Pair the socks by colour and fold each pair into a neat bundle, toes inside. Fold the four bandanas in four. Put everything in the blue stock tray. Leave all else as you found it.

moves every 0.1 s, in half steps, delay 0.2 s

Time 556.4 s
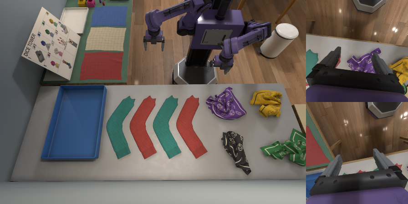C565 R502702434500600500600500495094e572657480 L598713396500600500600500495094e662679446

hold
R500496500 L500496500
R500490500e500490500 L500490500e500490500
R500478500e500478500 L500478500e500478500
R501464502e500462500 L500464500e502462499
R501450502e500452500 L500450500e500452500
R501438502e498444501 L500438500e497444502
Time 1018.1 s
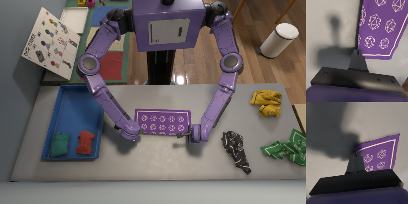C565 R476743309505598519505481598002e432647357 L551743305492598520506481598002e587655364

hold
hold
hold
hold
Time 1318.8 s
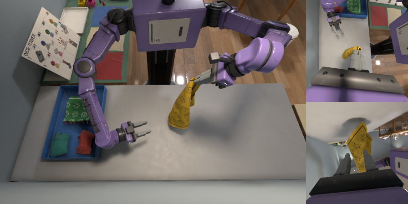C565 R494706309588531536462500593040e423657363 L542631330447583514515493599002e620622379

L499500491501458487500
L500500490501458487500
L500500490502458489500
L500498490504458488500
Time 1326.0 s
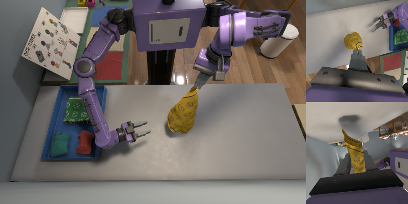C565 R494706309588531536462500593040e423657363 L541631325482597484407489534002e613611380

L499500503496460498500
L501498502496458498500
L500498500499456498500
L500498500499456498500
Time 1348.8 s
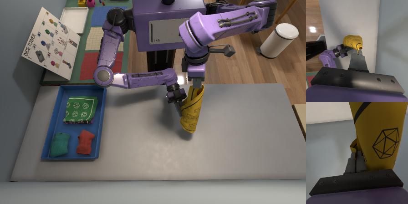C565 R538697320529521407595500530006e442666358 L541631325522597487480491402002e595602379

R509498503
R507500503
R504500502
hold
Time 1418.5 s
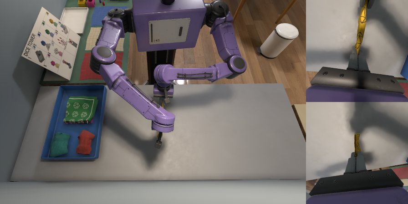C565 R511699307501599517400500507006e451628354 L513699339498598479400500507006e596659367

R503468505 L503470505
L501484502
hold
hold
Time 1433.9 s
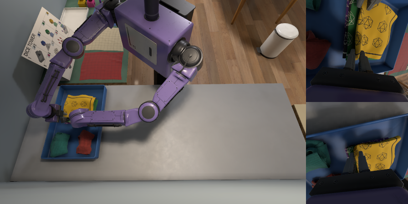C565 R366733332503598518500482598013e403654393 L399733333475590536504464593014e496674317

R502498492493500500507 L500498490493500500513
R499498491493500500500 L500498490
R499498491 L500498493494498499500
R500498493496500501500
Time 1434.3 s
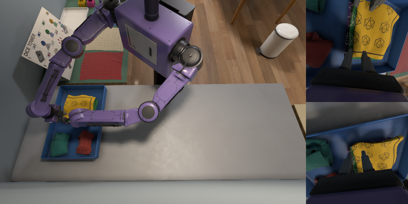C565 R367733331504599515499485599028e402653394 L399733331475591532504468594028e496673317

hold
hold
hold
hold
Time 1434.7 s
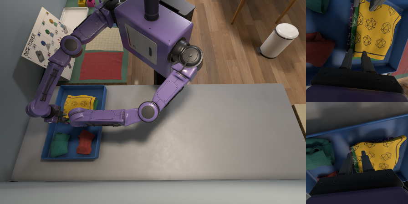C565 R366732330503599512499488599028e402653394 L399732330475592531503469595028e496673317

R499494491494500499500 L500492490493500500500
R499486481487500499503 L500484483486498500500
R499472474481500501500 L501472473477498502500
R499460471478500500500 L504462471473496499503e506478484
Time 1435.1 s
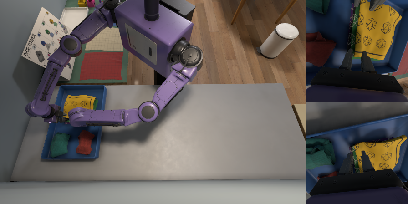C565 R366732329504599510499490600029e401652395 L399732329475593528503472596028e496672316

R501448480481500501500e464458532 L506452474474498498500
R502442489484500499500 L511442480478498496500
R503438498490500500500 L514436485482498495500
R501434502492500498504 L521434488485498496504
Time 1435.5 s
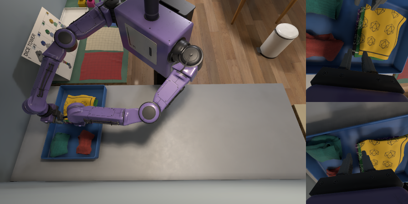C565 R366725325503600499500501600031e396645400 L400725325475596514502486599031e497668313

R505432504494500499500 L526434492489498495500
R507434507 L527436493491500494500
R507444507 L524444496
R504456509 L520454498497500495500
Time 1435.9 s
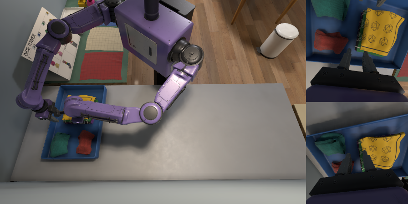C565 R367714325503600495499505600035e392637405 L403714323477597507500493600035e499661309

R502472506500500500500 L514472500
hold
hold
hold
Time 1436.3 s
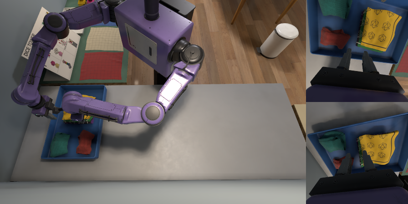C565 R367708327503600495500505600035e391633407 L406708323479598505500495600035e501657307

hold
L509502506499500503503
L518504512497502507505
L532508522497502514500
L543512531496502519504
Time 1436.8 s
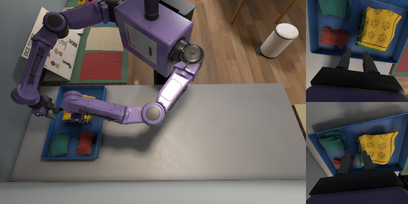C565 R367708327503600495500505600035e391633407 L407708323478597505500495600040e502658306

L552516537494500523500
L556520542494502526503e578548475
L555522544495502528500e578548480
L554524546498502528500e580550486
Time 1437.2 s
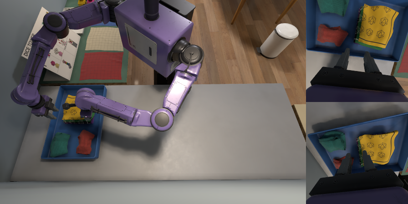C565 R367708327503600495500505600035e391634407 L415711329466594502501499600047e513663302

L552524547498502528500
L549528546499502527505
L547530547499502530500
L545532547501502529503
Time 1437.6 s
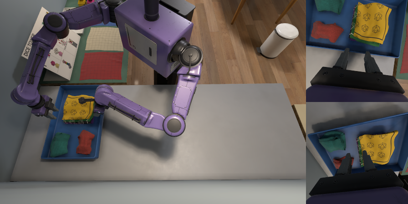C565 R367708327504600495500505600035e391634407 L423715336451587501503501600052e526671300

L543534548502502530500
L543536548502502530500
L541540549502502530500
L540540550500502532504e575552531
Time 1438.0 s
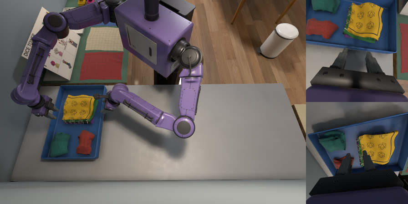C565 R367708327504600495500505600035e391634407 L430720343438578501503501600055e538678301

L536540548502502530500
L532540546503502529500
L526534538503502525500
L522528531502502520500
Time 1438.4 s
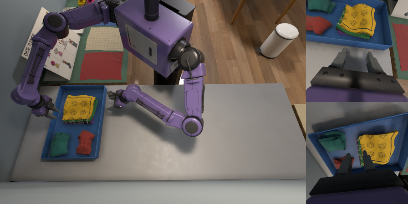C565 R367708327503600495500505600035e391634407 L436726351425566503504501600059e549686306

L514518520
hold
hold
L500500500501500502500
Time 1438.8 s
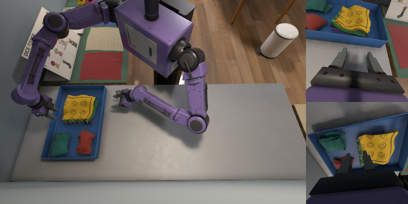C565 R367708327503600495500505600035e391634407 L439730355420559504505500600059e555689310

hold
L500500500
hold
R506502505
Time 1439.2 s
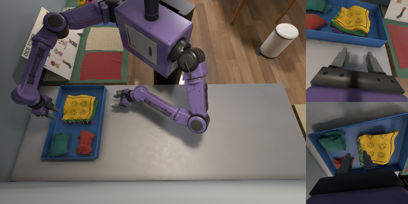C565 R367708327503600495500505600035e391634407 L439730355419559504505500600059e555689310

R520506515504502499500
R538510527510502500494
R555516537516502501500 L500500500
R568524545518504502494
R573532549518504502500
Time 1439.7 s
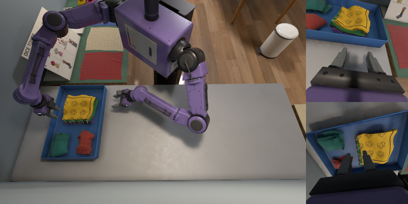C565 R371709329503600498500502600029e390631409 L439730355419559504505500600059e555689310

R571538550518504502496
R567544548518504502500e501494502
R562548544518502502497
R555552537516502501500
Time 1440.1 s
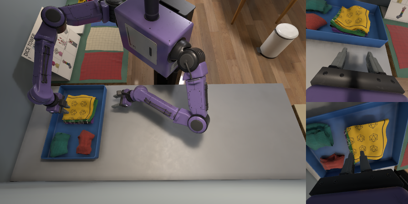C565 R382714337502600508502492600021e390628410 L439730355419559504505500600059e555689310

R546554531513502501500
R537556525510502500500
R529558521507502500500
R519560514
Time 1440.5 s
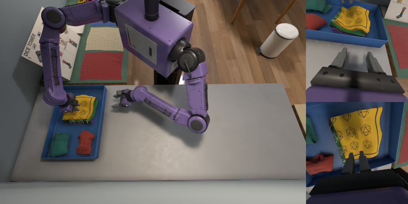C565 R391723343501599516504484599018e391630408 L439730355419559504505500600059e555689310

R511562509503500501497
R505564504503500501497e504542485
R503556501
R501546502500500500500
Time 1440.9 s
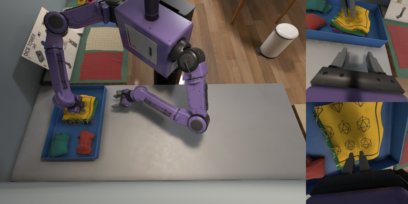C565 R394732345501598519505481598015e392635405 L439730355419559504505500600059e555689310

R500532500
R501522502
R500512500
hold
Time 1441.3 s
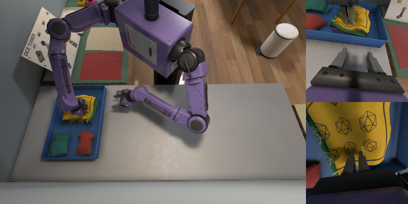C565 R395740345501598520505480598015e392639404 L439730355419559504505500600059e555689310

R500504500
hold
hold
hold
R501502504496500501510
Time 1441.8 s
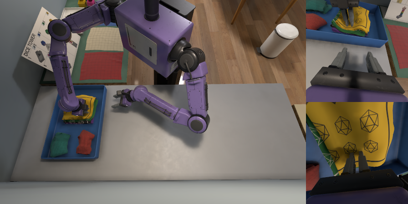C565 R395741345501598519505481598015e392640404 L439730355419559504505500600059e555689310

R500500507491500501518
R500500510488500501500
R499500513488500501508
R500502514490500500500
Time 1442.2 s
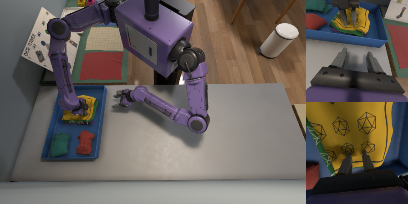C565 R395741346501599515505485599032e391638406 L439730355419559504505500600059e555689310

R500502514491500501508
R502502513493500500500
R501500512494500499509
R502500513496500501500
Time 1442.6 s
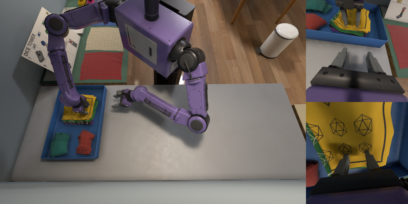C565 R395741348500600510505490599048e389636410 L439730355419559504505500600059e555689310

R500500514497500499508
R500502514497500499500
R499502513497500499509
R499502513
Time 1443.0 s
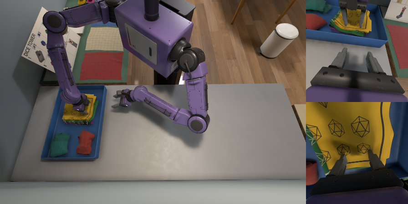C565 R395741350501600508505492600065e387635412 L439730355419559504505500600059e555689310

R499500513498500501508
R500500514
R501500512498500501508
R502502513
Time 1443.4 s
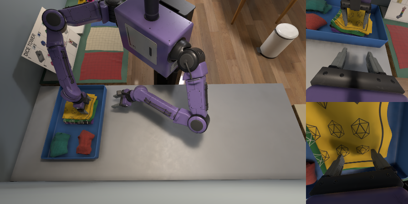C565 R395741352500600506505494600082e387634414 L439730355419559504505500600059e555689310

R501500512497500499500
hold
hold
hold
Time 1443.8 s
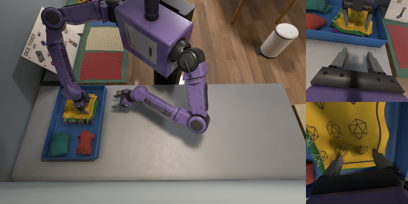C565 R395741354500600505505495600089e386633416 L439730355419559504505500600059e555689310

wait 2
R500486500
R499470503500500500497e496488512
R498450501
R501438502
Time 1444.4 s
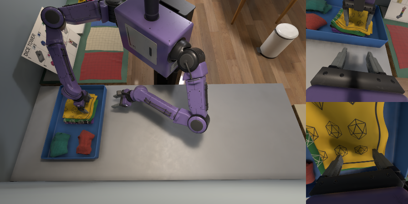C565 R395740354501600505505495600089e386632417 L439730355419559504505500600059e555689310

R498442497
R497454495500500500496
R485468489
R472474481500498500495
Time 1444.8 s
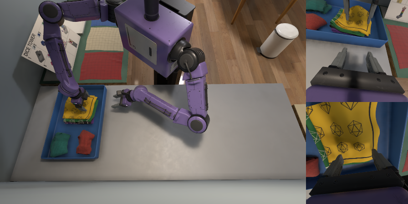C565 R395731354500600504505496600082e385627420 L439730355419559504505500600059e555690310

R455480470499498498500
R445484460498498497493
R433486452498498497500e500530483
R422488444496498498493
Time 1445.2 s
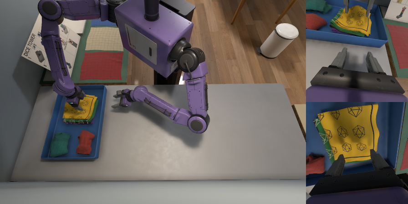C565 R390727351501600504504496600070e386627419 L439730355419559504505500600059e555690310

R416492442496496498500
R413494441493496497496
R422496444
R435498455494498499500
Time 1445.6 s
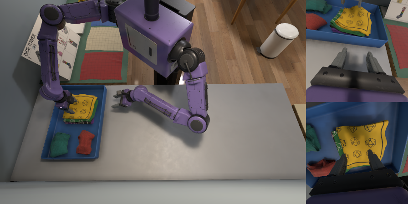C565 R378725342503600503502497600059e387634415 L439730355419559504505500600059e555690310

R460500470
R480500485
hold
hold
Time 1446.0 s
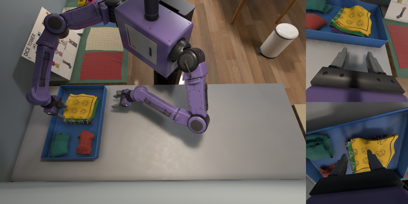C565 R368725335504600500501500600059e389639410 L439730355419559504505500600059e555690310

hold
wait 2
R499498498
hold
hold
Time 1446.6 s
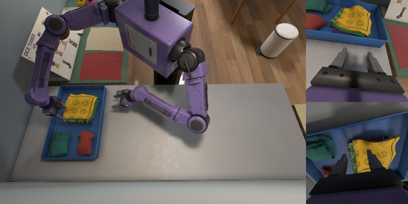C565 R367725335504600500501500600059e389638410 L439730355419559504505500600059e555690310

hold
L493490497499500496500
L487480492499500491497
L475468485499498484500
R498500501501500497497 L466462480498498480500
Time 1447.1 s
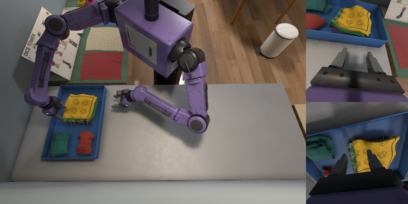C565 R367724335504600500501500600059e389638409 L439730355420559504505500600057e554689309

L457456476498498477500
L453454474499500474496
L450458474498500472500e416466480
R499502498501500497500 L452464473498498472500e417464485
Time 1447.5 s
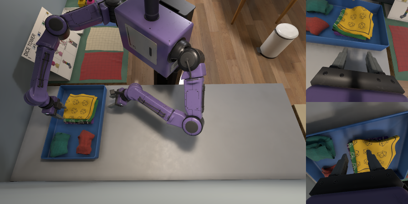C565 R367724335505600500501500600056e389639409 L433724352427568503504500600052e542684304

L450470474498498472500e418466491
R497500499 L449474472499498474500
R498500501501500497500 L446482472499500474500
R498500501499500496500 L446490472499500474497
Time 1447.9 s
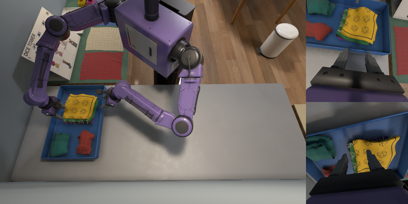C565 R367724335506600500501500600056e389640409 L425718347438578501503501600052e529678303

L442496469499498474500
R498500501499500496500 L437502466501498473500
L432510462501498473500
R497500499499500496500 L429514461501498473500
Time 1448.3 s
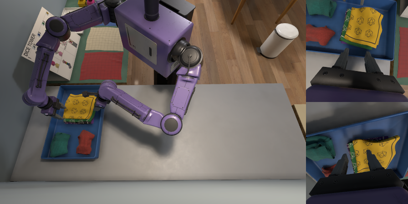C565 R367725335508600500501500600056e389640409 L416716343450587501503501600049e516673304

R497502499499500496500 L432520462501498473500
R497502499499500496500 L437522466500498476500
R498502501499500496500 L447526473500498478500
R498502501 L459530480499500484500
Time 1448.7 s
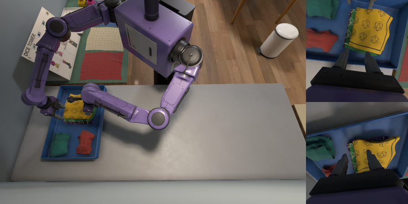C565 R366725335510599500501500600056e389641409 L405719336465594501502500600049e502668310

R498502501501500497500 L472538488498500487500
R498502501501500497500 L485546493499500491500
R500504500501500497500 L493556497500500493500
R500504500501500497500 L497562499499500496500
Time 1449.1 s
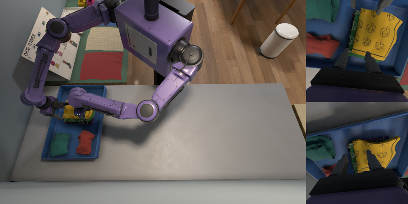C565 R366725335512599500501500600056e389642408 L398724333475597501502500600049e493666316

R500504500501500497500 L498560501
L498550501499500498500
R500502500 L498532501
hold
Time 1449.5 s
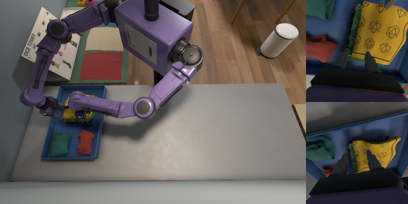C565 R366726335514599500501500600056e390643408 L397734333477597501502500600049e492670320

hold
hold
hold
L501502502500500500493
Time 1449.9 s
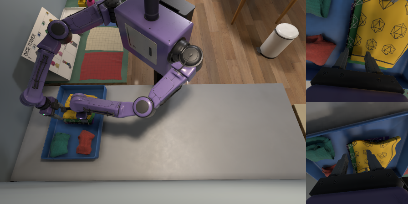C565 R366726335514599500501500600056e390644408 L397737333478597500502500600049e491671321

L501504504500500500488
L502504506
L500504507500500500495
L500506507
L500506507500500500495
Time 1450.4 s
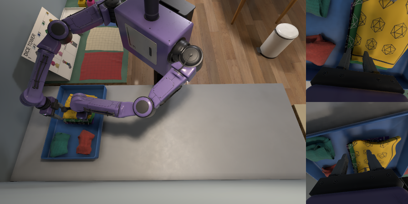C565 R366726335514599500501500600056e390644408 L397737334478597500502500600032e491671321

L500506507
L500506507500500500495
L501506509
L502506506
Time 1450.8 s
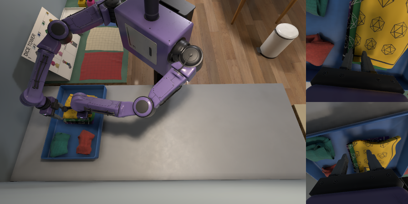C565 R366726335514599500501500600056e390644408 L397738335478597500502500600022e491671322

L502506506
hold
hold
hold
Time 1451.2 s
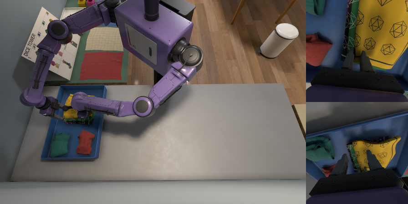C565 R366726335514599500501500600056e390644408 L397739336478597500502500600022e491672322

hold
hold
L500500500500500500495
L500500500500500500491
L500498500
